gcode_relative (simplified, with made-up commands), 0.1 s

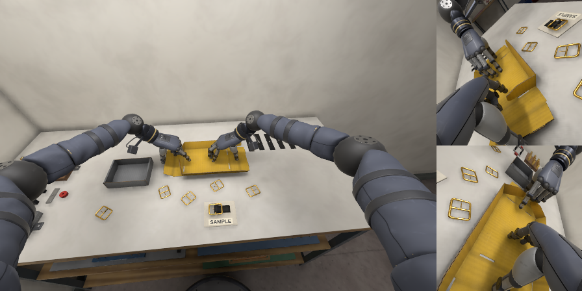R 597 -29 14, 2 0 -100, 0 100 0, 92, tips 14 -4 125, 22 98 127, 4 108 124, -13 102 122, -28 101 104. L 580 179 24, 0 -8 -100, -5 100 -8, 67, tips 15 9 124, 15 -102 125, 6 -43 74, -10 -40 66, -21 -39 60. Base. Head 0 46. Camera 122 0 581, 70 0 -72, 0 -100 0

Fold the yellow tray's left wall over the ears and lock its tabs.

T1 G91 G1 X0.0 Y0.0 Z0.0 A0.0 B0.0 C0.0 S76.9
T2 G91 G1 X0.2 Y2.1 Z-0.6 A-0.1 B-0.3 C0.5 S60.7
T2 M100 (thumb) -0.2 5.4 -1.6
T2 M100 (index) -1.0 -3.6 -1.2
T2 M100 (ring) -1.0 0.0 1.0
